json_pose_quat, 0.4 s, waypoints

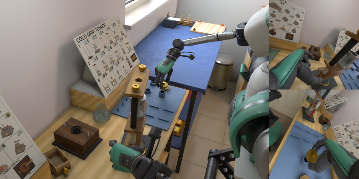R 457 -390 873, 3 1 -100, 34 94 2, 45, tips 15 16 124, 23 77 125, 6 76 125, -10 40 58, -21 40 53. L 403 195 985, 19 -83 -53, -98 -22 0, 50, tips 15 -2 124, 15 -91 125, 6 -43 75, -10 -40 66, -22 -39 59. Base. Camera 186 704 1565, 31 -78 -55, -92 -40 4
{"right": {"position": [0.457, -0.390, 0.873], "rotation": [0.016, 0.172, 0.985, 0.007], "gripper": 0.045, "thumb": [0.015, 0.016, 0.124], "index": [0.023, 0.077, 0.125], "middle": [0.006, 0.076, 0.125], "ring": [-0.010, 0.040, 0.058], "little": [-0.021, 0.040, 0.053]}, "left": {"position": [0.403, 0.195, 0.985], "rotation": [0.303, 0.683, -0.546, 0.378], "gripper": 0.050, "thumb": [0.015, -0.002, 0.124], "index": [0.015, -0.091, 0.125], "middle": [0.006, -0.043, 0.075], "ring": [-0.010, -0.040, 0.066], "little": [-0.022, -0.039, 0.059]}, "base": [0.000, 0.000, 0.000]}

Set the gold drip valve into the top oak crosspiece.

{"right": {"position": [0.448, -0.342, 0.943], "rotation": [0.017, 0.179, 0.984, 0.010], "gripper": 0.030, "thumb": [0.016, 0.030, 0.122], "index": [0.023, 0.069, 0.124], "middle": [0.006, 0.069, 0.124], "ring": [-0.010, 0.042, 0.056]}, "left": {"gripper": 0.051, "index": [0.015, -0.092, 0.125], "middle": [0.006, -0.043, 0.074], "ring": [-0.010, -0.041, 0.065], "little": [-0.021, -0.039, 0.059]}}
